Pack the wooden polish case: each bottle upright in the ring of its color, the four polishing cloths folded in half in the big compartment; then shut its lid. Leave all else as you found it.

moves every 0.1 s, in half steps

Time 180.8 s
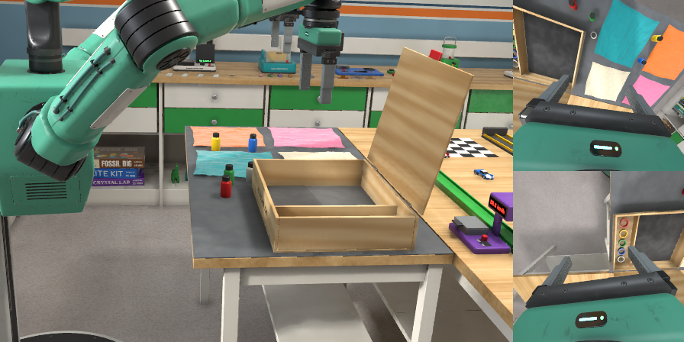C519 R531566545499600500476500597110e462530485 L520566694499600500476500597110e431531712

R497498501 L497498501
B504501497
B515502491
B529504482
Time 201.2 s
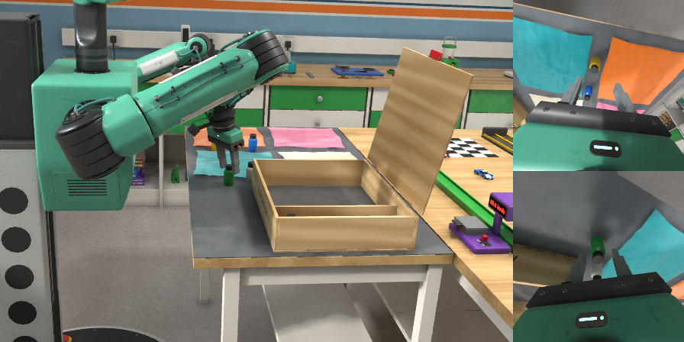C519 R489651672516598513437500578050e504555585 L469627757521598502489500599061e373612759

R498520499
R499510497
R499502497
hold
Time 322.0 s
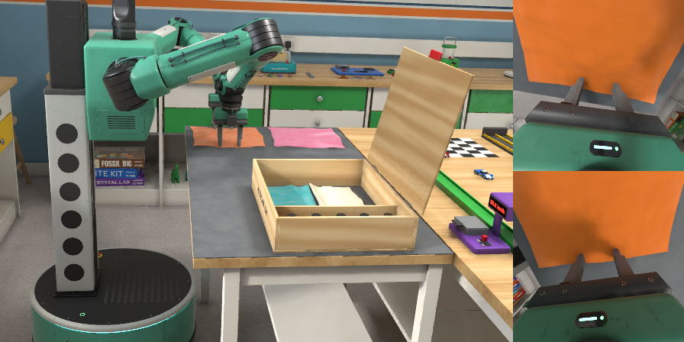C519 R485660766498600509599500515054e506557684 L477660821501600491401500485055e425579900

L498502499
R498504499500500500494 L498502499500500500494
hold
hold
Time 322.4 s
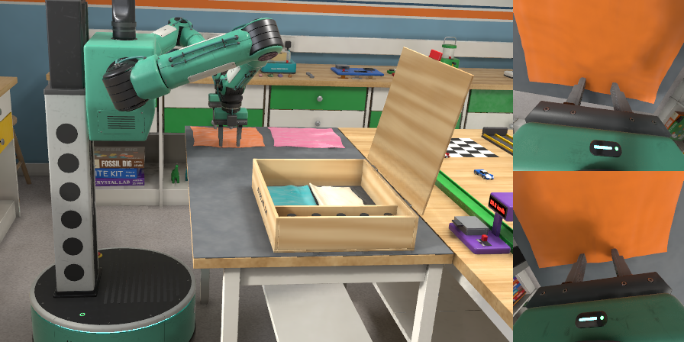C519 R485660766499600508599500515049e506557684 L477660821501600491401500485049e425579900

R498502499
R498502499500500500494 L499504497500500500494
hold
R499504497 L499502497
hold
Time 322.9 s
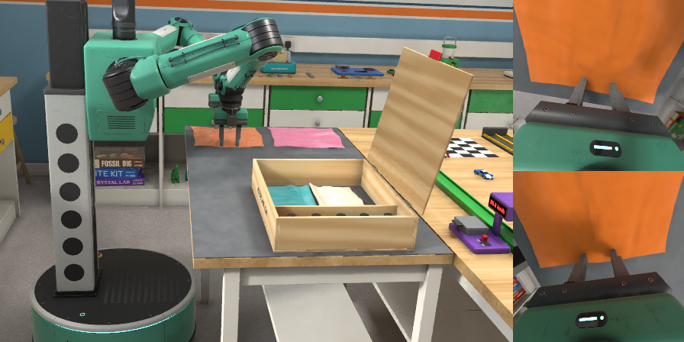C519 R485660766499600508599500515044e506557684 L477660821501600491401500485043e426579900

R498504499500500500495 L498502499500500500495
hold
hold
hold
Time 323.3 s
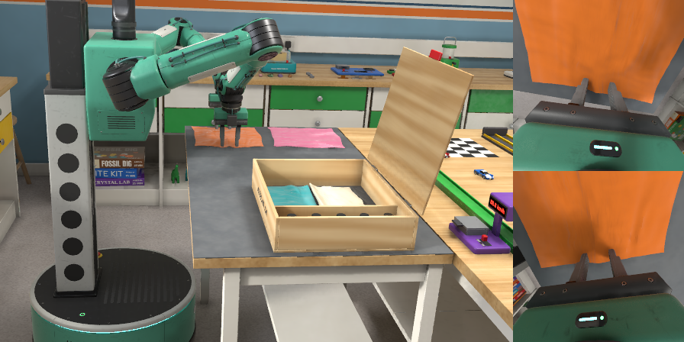C519 R485660766499600508599500515039e506557685 L477660821501600491401500485039e426579900

R498502499501500498494 L499504497500500500494
hold
R499504497
L498502499
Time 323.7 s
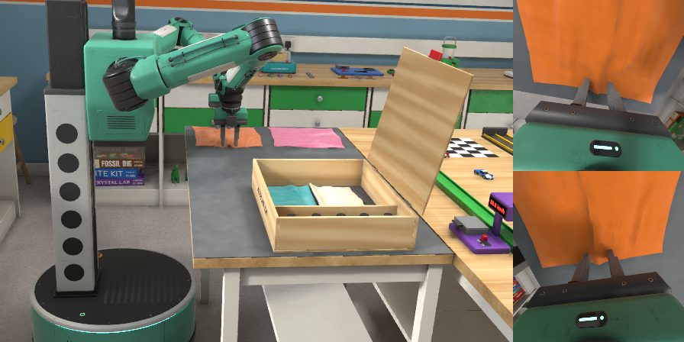C519 R485660766499600508599500515034e506557685 L477660821501600492401500485033e426579900

R499504497502500501495 L498502499498500499495
hold
R499504497500500500500
L499504497
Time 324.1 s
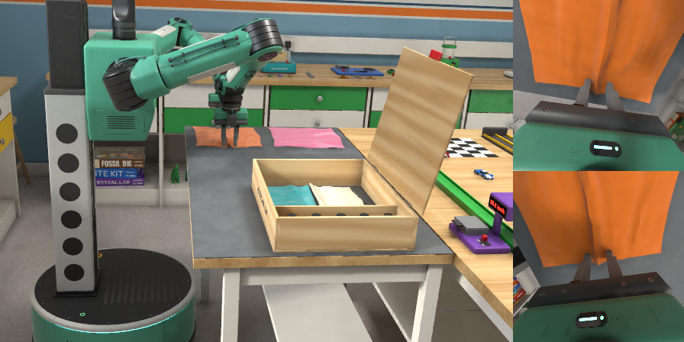C519 R485660766498600509599500515029e506557684 L477660821501600491401500485029e425580900

R499504497500500500494 L499504497500500500494
hold
L498502499
hold
R498504499500500500494 L499504497501500498495
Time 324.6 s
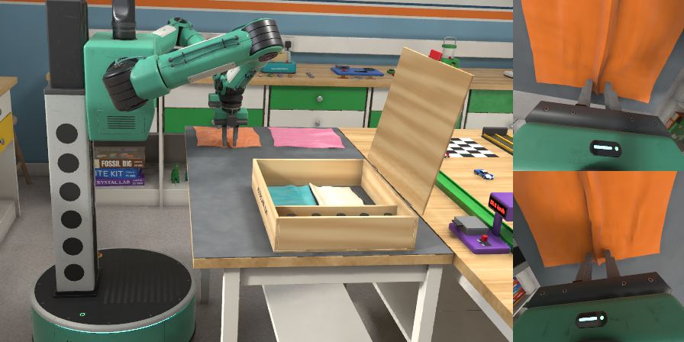C519 R485660766498600509599500515024e506557684 L477660821501600491401500485023e425580900

hold
L498502499500500500500
hold
R498504499500500500495 L499502497500500500495
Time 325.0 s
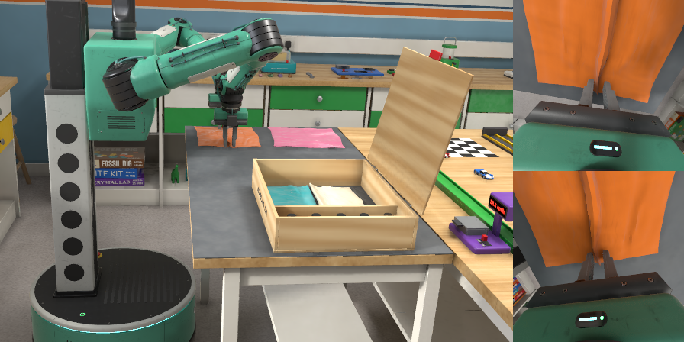C519 R485660766498600509599500515018e506557684 L477660821501600491401500485019e425580900

L499504497
R499502497
hold
R498504499500500500493 L498502499500500500493
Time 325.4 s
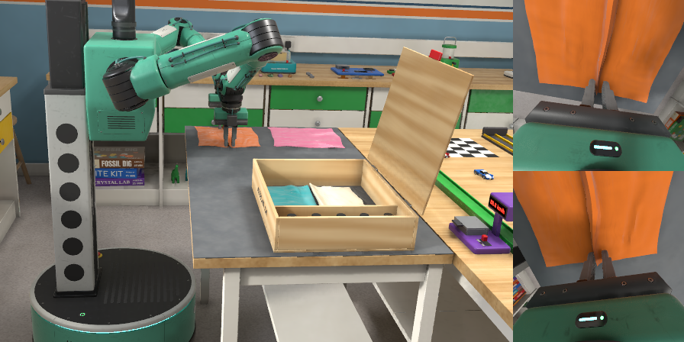C519 R485660766498600509599500515005e506557684 L477660821501600491401500485006e426580900

R498504499500500500493 L498502499500500500493
L498502499500500500495
L498504499
hold
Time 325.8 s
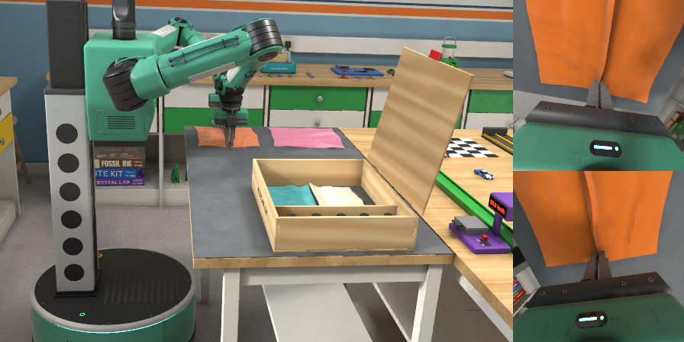C519 R485660766498600508599500515005e506557684 L477660821501600491401500485003e425580900

R499504497500500500495
hold
hold
L497502498
hold
hold
L497504498
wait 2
R498492499501500498500 L497494498
